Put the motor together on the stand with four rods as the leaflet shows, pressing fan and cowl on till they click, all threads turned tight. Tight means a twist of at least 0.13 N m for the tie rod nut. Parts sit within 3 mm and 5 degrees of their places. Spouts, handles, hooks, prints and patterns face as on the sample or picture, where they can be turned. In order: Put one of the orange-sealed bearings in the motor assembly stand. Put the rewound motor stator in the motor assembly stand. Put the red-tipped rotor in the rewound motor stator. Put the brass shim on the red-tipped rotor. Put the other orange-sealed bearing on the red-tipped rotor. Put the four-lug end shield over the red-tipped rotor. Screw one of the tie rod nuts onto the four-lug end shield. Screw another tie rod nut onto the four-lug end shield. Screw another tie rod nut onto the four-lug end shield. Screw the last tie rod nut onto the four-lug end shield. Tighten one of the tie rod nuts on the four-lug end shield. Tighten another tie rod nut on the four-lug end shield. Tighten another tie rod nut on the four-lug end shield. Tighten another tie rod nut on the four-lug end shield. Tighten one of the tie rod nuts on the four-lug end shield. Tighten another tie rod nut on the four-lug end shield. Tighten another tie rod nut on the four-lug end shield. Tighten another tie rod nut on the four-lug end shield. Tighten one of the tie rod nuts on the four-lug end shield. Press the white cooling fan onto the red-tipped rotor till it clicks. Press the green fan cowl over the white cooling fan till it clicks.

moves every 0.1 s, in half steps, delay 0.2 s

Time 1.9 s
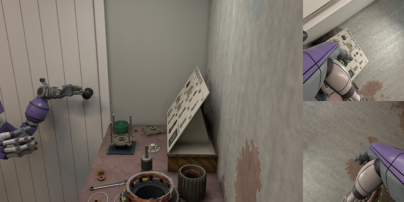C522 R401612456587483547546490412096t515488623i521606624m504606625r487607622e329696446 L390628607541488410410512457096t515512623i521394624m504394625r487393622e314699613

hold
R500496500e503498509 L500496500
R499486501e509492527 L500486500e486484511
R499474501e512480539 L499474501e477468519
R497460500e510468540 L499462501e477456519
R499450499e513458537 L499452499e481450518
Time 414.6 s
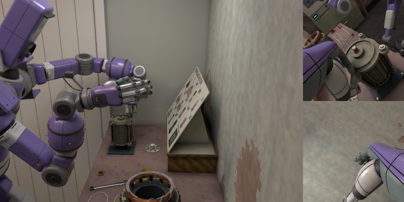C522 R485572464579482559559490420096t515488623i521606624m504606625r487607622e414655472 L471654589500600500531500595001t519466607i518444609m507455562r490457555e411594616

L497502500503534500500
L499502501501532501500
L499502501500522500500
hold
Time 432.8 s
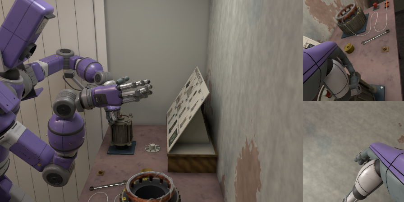C522 R485572464579483559559490420096t515488623i521606624m504606625r487607622e415655472 L449655568500600499448501586001t519466607i518444609m506456563r490457556e382591635

hold
hold
L501502499501514499500
L500502497501526499500t500477485i505522482m500499500e516494493
L500502497500532500500
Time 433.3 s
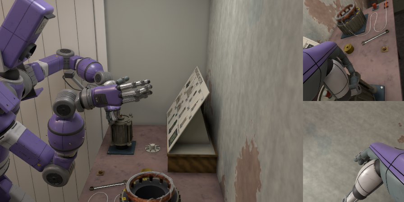C522 R485572464579482559559490420096t515488623i521606624m504606625r487607622e415655472 L449655568500600499448501586001t519466607i519444609m506456563r490457556e382591635

L500502497501532501500
L501502499501532501500
L501502499500530500500
L501502499500520500500
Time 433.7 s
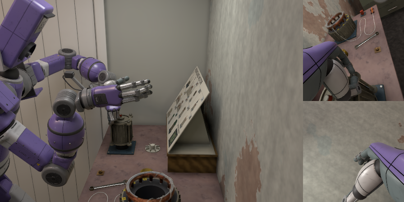C522 R485572464579482559559490420096t515488623i521606624m504606625r487607622e414655472 L449655568500600500467500595002t519466607i519444609m506455563r490457556e385591634

hold
hold
hold
hold
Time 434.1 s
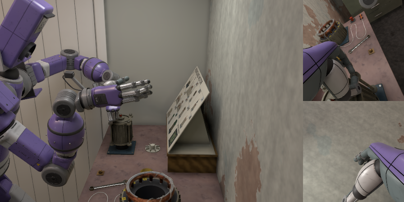C522 R485572464579482559559490420096t515488623i521606624m504606625r487607622e414655472 L449654568500600499481501598002t519466607i519444609m506455563r490457556e388591633

L500502500500510500500
L500502500500520500500
L501502499500522500500
L501502499500520500500
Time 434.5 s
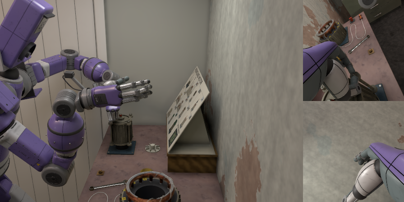C522 R485572464579482559559490420096t515488623i521606624m504606625r487607622e414655472 L449654568500600499484501599002t519466607i519444609m506455563r490457556e388591632

L501502499500514500500
hold
hold
L500500500t500479487i505521484
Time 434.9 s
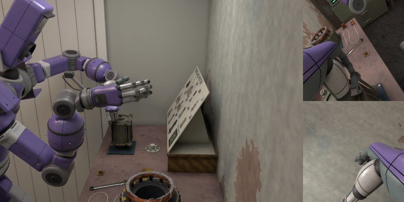C522 R485572464579482559559490420096t515488623i521606624m504606625r487607622e414655472 L449654568500600499497501600002t519466607i518444609m506455563r490457556e391592631

L500498500t500490495i502510494
L500494500t501500500i499500500
L501488499501498501500t501501500i500499500
L500488500500478500500t501502500i500498500e484486507
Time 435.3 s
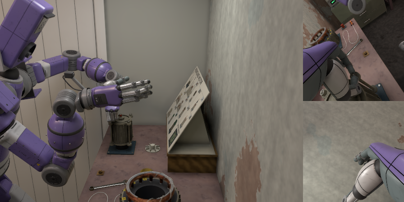C522 R485572464579483559559490420096t515488623i521606624m504606625r487607622e414655472 L449654568500600499498501600002t519466607i519444609m506455563r490457556e391592631

L501496501500454500500t500503500i500497500
L500500503500434500500t499504500i499494500m500500502r500501501
L498502504501424501500i499494499m500501505r500501505
L497500503500418500500t498501499m500500506r500502506
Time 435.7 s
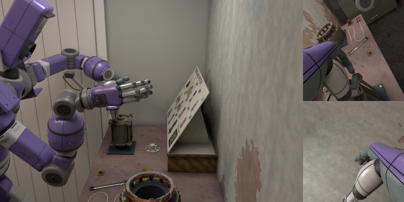C522 R485572464579482559559490420096t515488623i521606624m504606625r487607622e414655472 L449653568500600500481500598005t520468607i518442609m506455563r490457556e388590633

L499500501500420500500t499499499m500500506r500502506
L500500500500422500500m500500506r500501505
L500500500500428500500t499499500m500500502e494516503
L501498501499436499500m500500502
